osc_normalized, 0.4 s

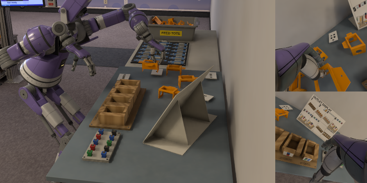R 431 -360 248, 0 0 -100, 100 0 0, 96, tips 15 -12 123, 21 106 124, 4 106 125, -13 107 122. L 598 171 152, 0 0 -100, -98 -21 0, 6, tips 15 -34 124, 24 -55 125, 7 -55 125, -10 -43 56. Base. Camera 1374 -1747 843, -39 83 -39, 90 43 0

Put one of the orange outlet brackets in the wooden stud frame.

[0.000, 0.000, 0.000, 0.000, 0.000, 0.000, -1.00, 0.000, 0.000, 0.000, 0.000, 0.000, 0.000, 0.000, 0.000, 0.000, 0.000, 0.000, 0.000, -0.150, -0.378, 0.114, -0.002, -0.007, 0.021, 1.00, 0.000, 0.000, 0.000, 0.000, 0.000, 0.000, 0.000, 0.000, 0.000, 0.000, 0.000, 0.000, 0.000, 0.000, 0.000]
